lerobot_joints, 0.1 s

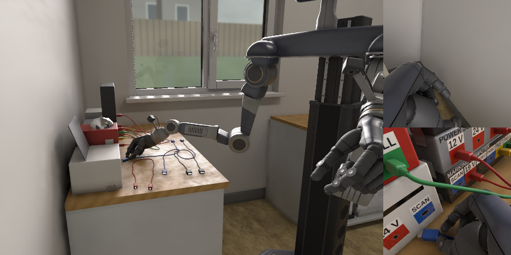R joints 77 20 -30 78 22 -39 47, 465 -609 773, 73 8 -68, 11 -99 0, 0, tips 15 36 123, 17 57 124, 7 43 70, -10 40 62, -21 40 56. L joints -1 27 20 121 4 -91 47, 526 265 995, 56 -47 -68, -65 -76 -1, 18, tips 15 -24 124, 15 -71 125, 6 -43 74, -10 -40 66, -21 -39 60. Torso joints 522. Base. Camera 934 437 1175, -60 -76 -23, -79 62 0
{"right_j1.pos": 77.3, "right_j2.pos": 20.0, "right_j3.pos": -29.7, "right_j4.pos": 78.2, "right_j5.pos": 21.7, "right_j6.pos": -39.5, "right_j7.pos": 46.9, "right_grip.pos": 0, "right_thumb_x.pos": 15.2, "right_thumb_y.pos": 35.8, "right_thumb_z.pos": 122.8, "right_index_x.pos": 16.7, "right_index_y.pos": 56.6, "right_index_z.pos": 124.1, "right_middle_x.pos": 6.6, "right_middle_y.pos": 43.2, "right_middle_z.pos": 70.2, "right_ring_x.pos": -9.7, "right_ring_y.pos": 40.0, "right_ring_z.pos": 62.1, "right_little_x.pos": -21.1, "right_little_y.pos": 39.7, "right_little_z.pos": 56.2, "left_j1.pos": -0.9, "left_j2.pos": 27.0, "left_j3.pos": 19.9, "left_j4.pos": 121.4, "left_j5.pos": 4.5, "left_j6.pos": -91.1, "left_j7.pos": 46.8, "left_grip.pos": 19, "left_thumb_x.pos": 15.1, "left_thumb_y.pos": -23.6, "left_thumb_z.pos": 124.0, "left_index_x.pos": 14.9, "left_index_y.pos": -70.6, "left_index_z.pos": 125.2, "left_middle_x.pos": 6.4, "left_middle_y.pos": -43.4, "left_middle_z.pos": 74.2, "left_ring_x.pos": -9.6, "left_ring_y.pos": -40.1, "left_ring_z.pos": 65.9, "left_little_x.pos": -21.0, "left_little_y.pos": -39.4, "left_little_z.pos": 59.8, "t1.pos": 522.2, "forward.pos": 0.0, "left.pos": 0.0, "turn_left.pos": 0.0}

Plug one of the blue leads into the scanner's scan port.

{"right_j1.pos": 79.7, "right_j2.pos": 21.4, "right_j3.pos": -30.9, "right_j4.pos": 76.9, "right_j5.pos": 29.6, "right_j6.pos": -40.7, "right_j7.pos": 38.6, "right_grip.pos": 16, "right_thumb_x.pos": 15.2, "right_thumb_y.pos": 24.0, "right_thumb_z.pos": 124.4, "right_index_x.pos": 15.2, "right_index_y.pos": 67.6, "right_index_z.pos": 125.3, "right_middle_x.pos": 6.6, "right_middle_y.pos": 42.4, "right_middle_z.pos": 72.8, "right_ring_x.pos": -9.7, "right_ring_y.pos": 40.0, "right_ring_z.pos": 65.1, "right_little_x.pos": -21.2, "right_little_y.pos": 39.7, "right_little_z.pos": 57.8, "left_j1.pos": -0.9, "left_j2.pos": 26.9, "left_j3.pos": 19.9, "left_j4.pos": 121.5, "left_j5.pos": 4.5, "left_j6.pos": -91.2, "left_j7.pos": 46.8, "left_grip.pos": 19, "left_thumb_x.pos": 15.0, "left_thumb_y.pos": -23.6, "left_thumb_z.pos": 124.0, "left_index_x.pos": 14.8, "left_index_y.pos": -70.9, "left_index_z.pos": 124.9, "left_middle_x.pos": 6.4, "left_middle_y.pos": -43.5, "left_middle_z.pos": 74.5, "left_ring_x.pos": -9.7, "left_ring_y.pos": -40.4, "left_ring_z.pos": 65.2, "left_little_x.pos": -20.8, "left_little_y.pos": -39.4, "left_little_z.pos": 60.0, "t1.pos": 522.2, "forward.pos": 0.0, "left.pos": 0.0, "turn_left.pos": 0.0}
